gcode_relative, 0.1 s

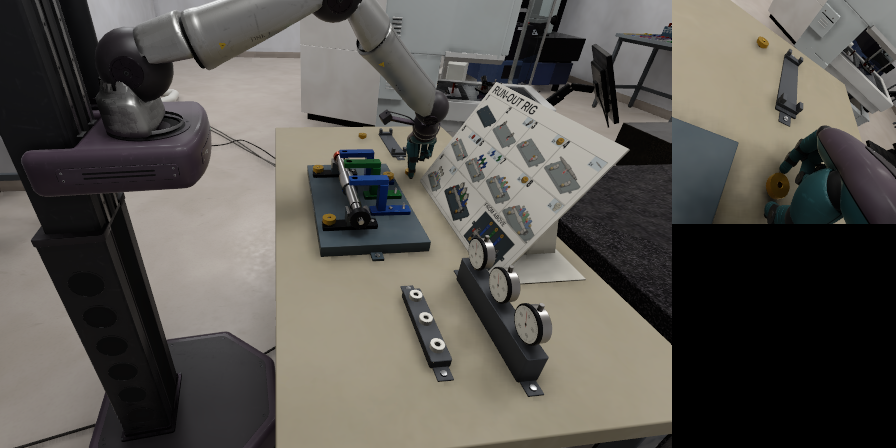R 676 172 877, 0 -1 -100, 34 94 0, 21, tips 14 21 125, 15 72 125, 6 44 74, -10 40 66, -22 39 60. Base. Camera 241 -740 1331, 20 81 -55, 98 -22 4

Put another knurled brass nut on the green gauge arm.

G91 G1 X0.0 Y0.0 Z0.0 A0.0 B0.0 C0.0 S12.5
